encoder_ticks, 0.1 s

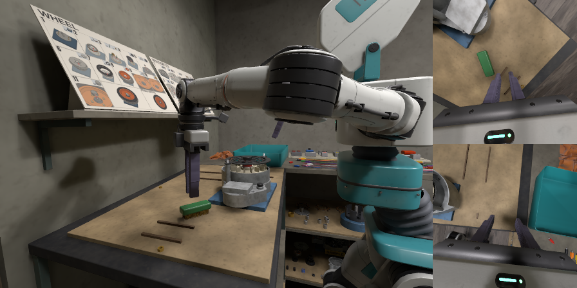R joints 115 76 -86 122 -84 93 -141, 428 -320 1064, 38 5 -93, 14 -99 0, 60. L joints 106 65 -98 94 -84 93 82, 478 381 969, 6 -1 -100, -79 60 -6, 23. Torso joints 329. Base. Camera 154 806 1153, 50 -86 -11, -87 -50 -3
3354,2907,1067,3434,1091,3105,448,60,3253,2788,938,3123,1096,3106,2982,23,329,0,0,2048

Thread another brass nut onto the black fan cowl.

3354,2907,1067,3435,1091,3105,448,60,3244,2801,925,3072,1085,3105,3189,23,329,0,0,2048
